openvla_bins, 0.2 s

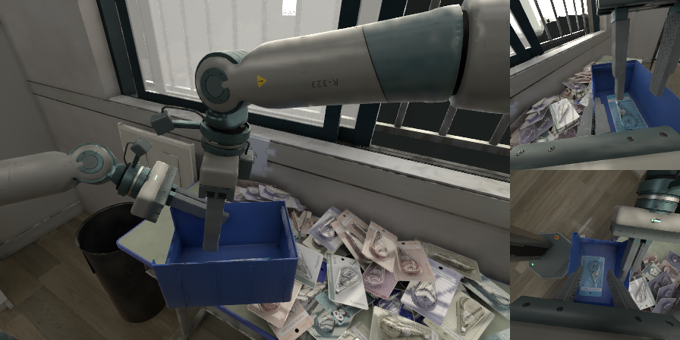R -74 105 467, -17 84 52, -3 -53 85, 57. L -70 95 559, 87 41 29, 6 50 -86, 3. Camera 611, 0 -85 -53

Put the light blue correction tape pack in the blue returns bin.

128 114 120 128 128 128 114 128 128 128 128 128 128 0
